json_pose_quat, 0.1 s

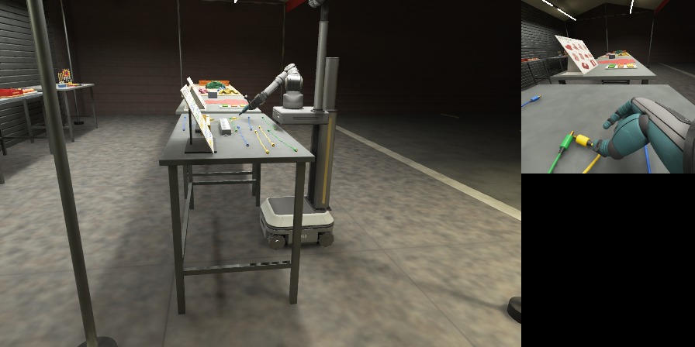R 376 -312 861, 73 -16 -67, -21 -98 0, 13, tips 13 21 105, 13 57 105, 5 37 63. Base. Camera 621 2180 1203, -15 -94 -31, -99 16 2
{"arm": {"position": [0.376, -0.312, 0.861], "rotation": [0.044, 0.909, -0.094, 0.404], "gripper": 0.013, "thumb": [0.013, 0.021, 0.105], "index": [0.013, 0.057, 0.105], "middle": [0.005, 0.037, 0.063]}, "base": [0.000, 0.000, 0.000]}

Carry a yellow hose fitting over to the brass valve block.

{"arm": {"position": [0.379, -0.312, 0.859], "rotation": [0.045, 0.909, -0.097, 0.404], "gripper": 0.014, "thumb": [0.013, 0.022, 0.104], "index": [0.013, 0.058, 0.105], "middle": [0.006, 0.037, 0.062]}}
